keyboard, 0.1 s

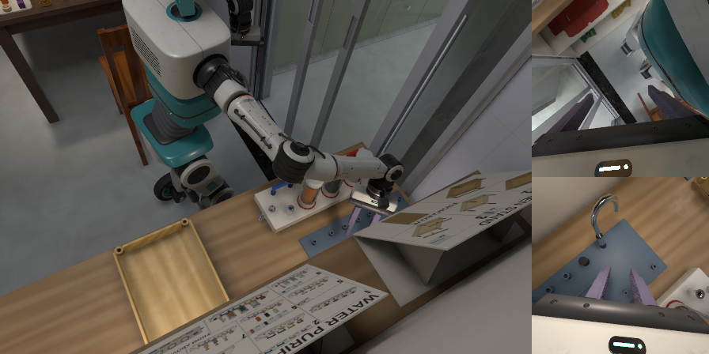R 383 1060 460, -12 92 -38, -94 2 34, 44. L -12 936 1031, 1 100 0, -100 1 -8, 128. Base. Camera 1164, 8 85 52, 100 -9 0

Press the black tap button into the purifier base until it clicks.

R> d14 f9 s7 k1 q8
